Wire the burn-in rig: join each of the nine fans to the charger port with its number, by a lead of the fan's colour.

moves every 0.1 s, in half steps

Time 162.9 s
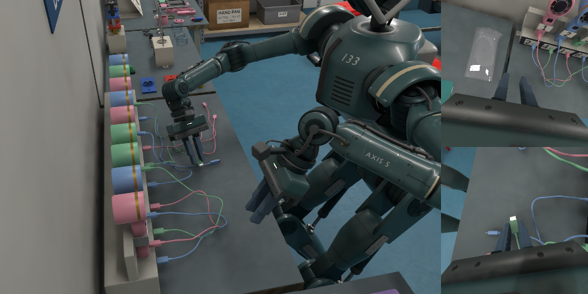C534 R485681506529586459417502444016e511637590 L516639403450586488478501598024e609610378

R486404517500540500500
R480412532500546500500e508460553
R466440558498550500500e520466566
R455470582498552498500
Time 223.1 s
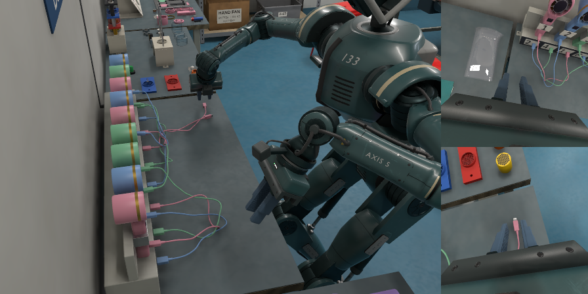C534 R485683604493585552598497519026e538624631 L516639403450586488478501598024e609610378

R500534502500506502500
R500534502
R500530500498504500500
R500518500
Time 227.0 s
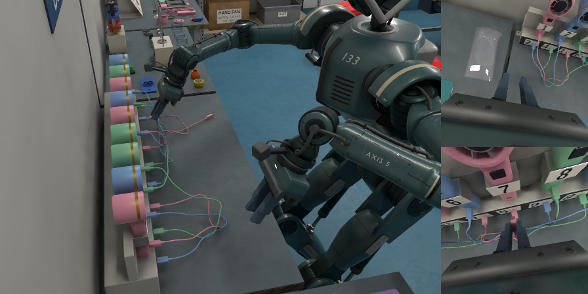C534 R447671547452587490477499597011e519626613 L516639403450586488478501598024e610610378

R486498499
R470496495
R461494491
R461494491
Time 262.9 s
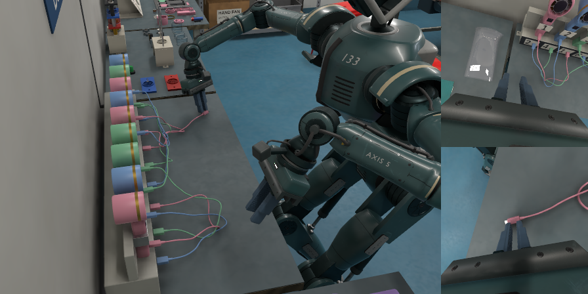C534 R485690592522596483433502426011e537614632 L516639403450586488478501598024e609610378

R502502500
R500500500
hold
R500498500
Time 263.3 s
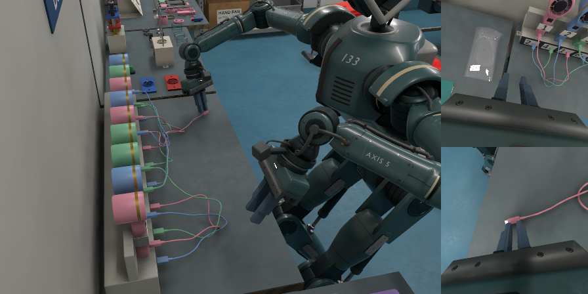C534 R485690591522596483433502426011e538614632 L516639403450586488478501598024e609610378

R500496500
hold
hold
R500498500
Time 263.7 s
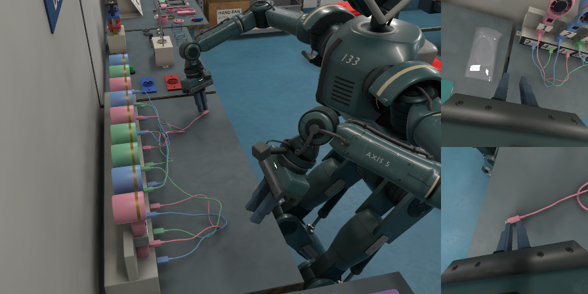C534 R485690591521596483433502426011e538614632 L516639403450586488478501598024e609610378

hold
hold
hold
hold
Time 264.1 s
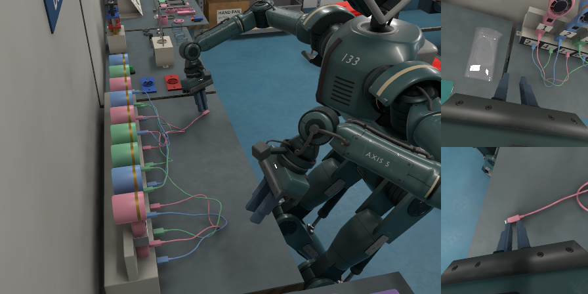C534 R485689591521596483433502426011e538614632 L516639403450586488478501598024e609610378

R500488500502498498504
R502478498502492498500
R505480495505478497500
R507490495508464492500
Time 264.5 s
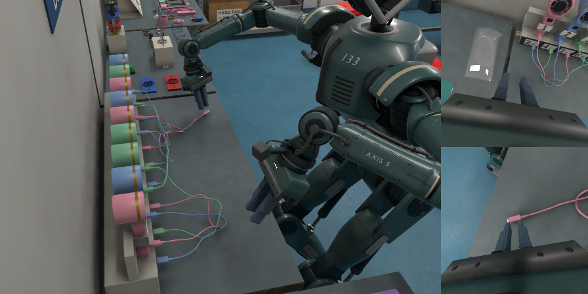C534 R486686591525596488441505419015e537613632 L516639403450586488478501598024e609610378

R507496495510452490500e468494478
R509498496511446488500
R512498494513444489500
R510498494513442489500
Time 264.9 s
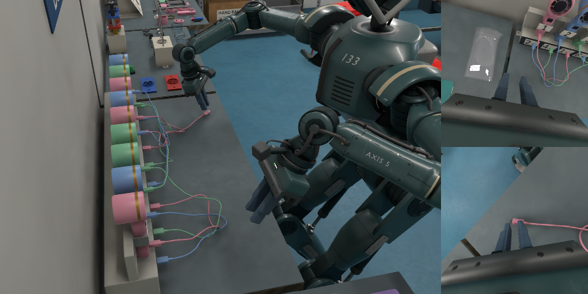C534 R488685590534594507477516404015e530613627 L516639403450586488478501598024e609610378

R508496494513442489500
R508496494513442487500
R508496494513442487500
R508498494511442488500e478494479
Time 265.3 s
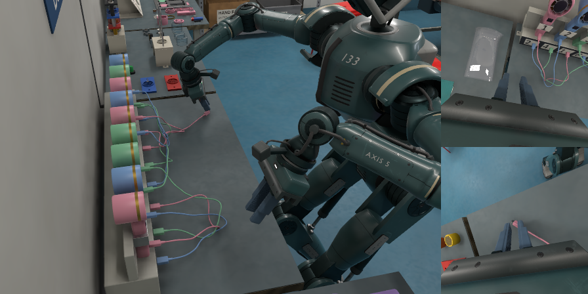C534 R489684589535589530520524405015e524613621 L516639403450586488478501598024e609610378

R505496495511442488500e480494479
R503496495513444489500
R504496493513446489500
R504498493510450490500
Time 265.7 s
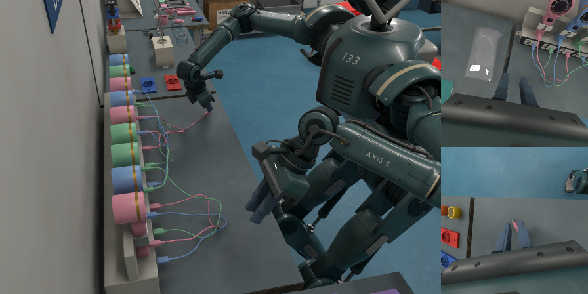C534 R490683588526583549557528423015e520613617 L516639403450586488478501598024e610609378

R501496494508462494500
R501498496505474495500
R500500498503486497500
R500500500
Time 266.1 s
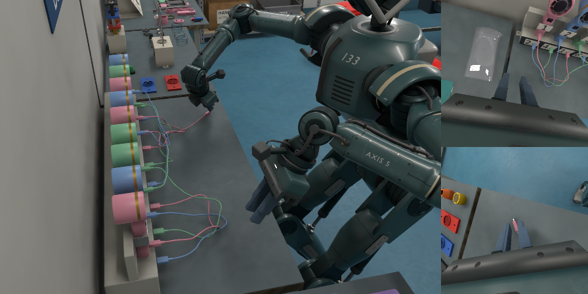C534 R490683587520581556570528435015e519613615 L516639403450586488478501598024e610609378

hold
hold
R502510500500492500500
R504520499500486500500
R504522499500488500500
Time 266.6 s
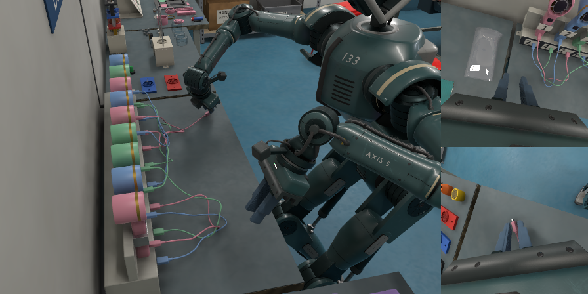C534 R490685587516581557574528439015e519613615 L516639403450586488478501598024e610609378

R502518500500492500500e498500498
R500514500e498500498
R500512500e498502498
Re500504500
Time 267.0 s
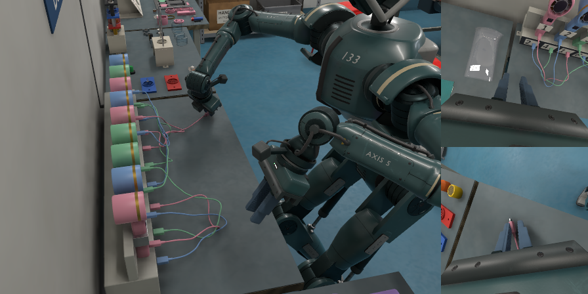C534 R491688587515581557576528441015e518614615 L516639403450586488478501598024e610609378

hold
R500504500
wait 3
R498504502
R497502503
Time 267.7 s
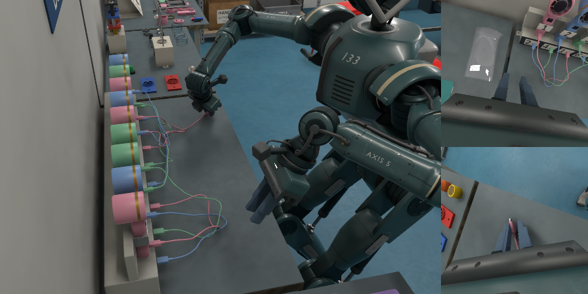C534 R491688587515580558576528441015e518614614 L516639403450586488478501598024e610609378

R495502505
R493504505
R493504505
R495504505
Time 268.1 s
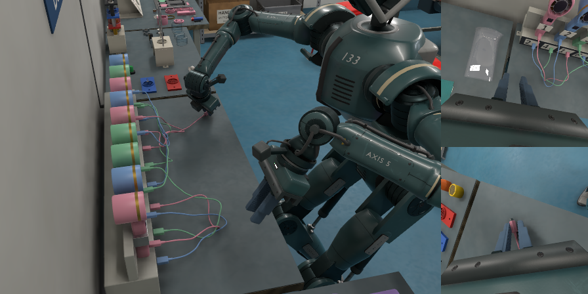C534 R489688588515580557576528441015e518614614 L516639403450586488478501598024e610609378

R497506503
R497506503
R497506503
hold
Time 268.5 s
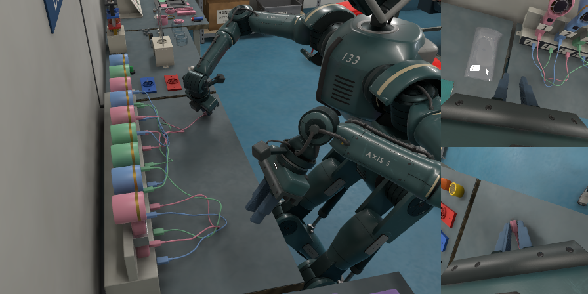C534 R488688589515581557576528441015e518614615 L516639403450586488478501598024e610609378

R500506500
hold
R502504498498500500497
R502504498498500500496
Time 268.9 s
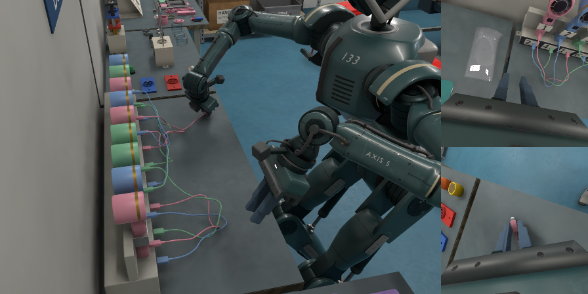C534 R488689589515581557576528441013e518614614 L516639403450586488478501598024e610609378

R502502500
R500500500500500500497
hold
R500500500500500500496
R500500500500500500508
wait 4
R500500500497508497509
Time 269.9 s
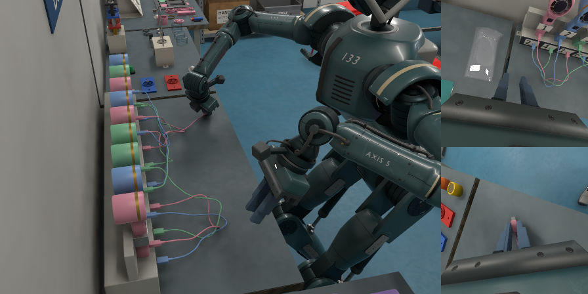C534 R488689589515581557575528441012e519614615 L516639403450586488478501598024e610609378

R500500500494516492500
R502500500490526490500
R502502500487532487500
R500502502481534483500
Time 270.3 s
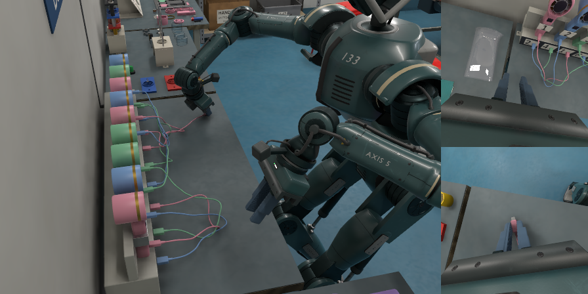C534 R489689589532583546564517425012e519615615 L516639403450586488478501598024e610609378

R498502502477530482500
R500500502481524485500
R500500500486518491500
R500504500491510494500
